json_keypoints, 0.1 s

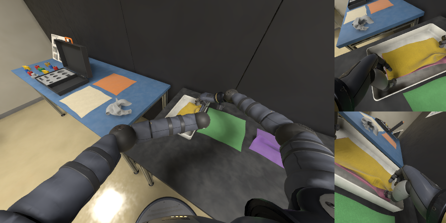R 674 -319 35, 24 15 -96, 63 73 27, 15, tips 15 26 124, 15 68 125, 6 43 74, -10 40 66, -21 39 59. L 519 -190 33, 19 -35 -92, -64 -75 15, 14, tips 15 -26 124, 15 -67 126, 6 -43 73, -10 -40 66, -22 -39 59. Base. Head -8 46. Camera 130 -11 580, 69 -10 -72, -14 -99 0
{"right": {"points": [644.3, -337.0, 150.3, 662.6, -331.8, 30.5, 684.7, -306.4, 40.1], "thumb": [14.9, 25.7, 124.4], "index": [14.8, 68.4, 125.3], "middle": [5.9, 42.9, 73.7], "ring": [-9.8, 40.1, 65.8], "little": [-21.1, 38.7, 59.4]}, "left": {"points": [495.9, -148.0, 142.8, 508.0, -202.6, 35.3, 529.7, -177.0, 30.1], "thumb": [15.1, -26.4, 124.1], "index": [15.2, -67.4, 125.5], "middle": [6.5, -43.2, 73.1], "ring": [-9.7, -40.3, 65.7], "little": [-21.7, -39.2, 59.3]}, "base": [0.0, 0.0, 0.000], "head": [-0.141, 0.802]}

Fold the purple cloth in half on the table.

{"right": {"points": [643.0, -339.1, 158.1, 661.5, -333.8, 38.4, 683.2, -308.8, 47.9], "thumb": [14.8, 26.1, 124.6], "index": [14.5, 68.0, 125.2], "middle": [5.8, 43.1, 74.1], "ring": [-9.8, 40.0, 65.9], "little": [-20.8, 38.7, 59.5]}, "left": {"points": [494.5, -148.9, 149.4, 506.5, -204.2, 42.2, 528.2, -178.6, 36.9], "index": [14.7, -66.9, 125.0], "middle": [6.4, -43.4, 74.0], "ring": [-9.8, -40.1, 66.0], "little": [-21.5, -39.3, 59.3]}, "base": [0.2, 0.0, 0.001]}
